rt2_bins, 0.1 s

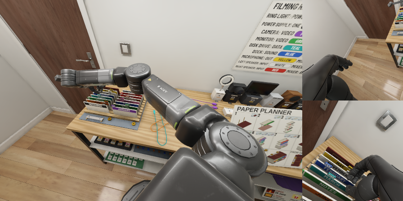R 670 -175 173, 10 -14 -98, 58 -79 18, 9, tips 15 35 124, 23 59 125, 6 59 125, -10 40 66, -22 39 60. L 273 344 475, 0 0 -100, -100 0 0, 96, tips 15 12 123, 21 -106 124, 4 -106 125, -13 -107 122, -28 -104 102. Base. Head -44 42. Camera 67 -54 586, 52 -51 -68, -69 -72 2

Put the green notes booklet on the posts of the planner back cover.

0 128 128 119 127 127 128 231 128 128 128 128 128 128 128 128 128 128 128 128 128 128 128 128 128 128 128 128 128 0 128 128 128 128 128 128 128 128 128 128 128 128 128 128 128 128 128 128 128 128
